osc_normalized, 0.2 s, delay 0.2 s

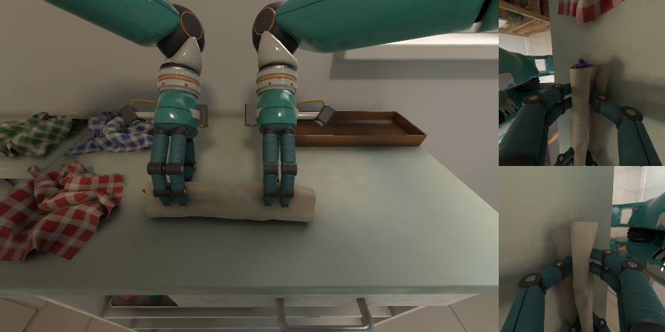R 375 -39 829, -64 1 -77, -77 2 64, 17, tips 0 -18 145, 12 18 147, -12 16 146. L 375 106 829, -65 2 -76, 76 -1 -65, 11, tips 0 14 144, 12 -14 146, -12 -13 146. Base. Head 0 42. Camera 192 0 1049, 74 0 -67, 0 -100 0

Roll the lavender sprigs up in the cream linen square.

[-0.004, 0.002, -0.002, -0.002, -0.044, 0.001, 0.69, 0.000, -0.031, 0.010, 0.000, 0.027, 0.006, 0.000, 0.025, 0.006, -0.007, 0.000, -0.002, 0.000, -0.047, 0.000, 0.73, 0.000, 0.035, 0.005, 0.000, -0.021, 0.005, 0.000, -0.029, 0.005, 0.000, 0.000, 0.000, 0.000, 0.000]
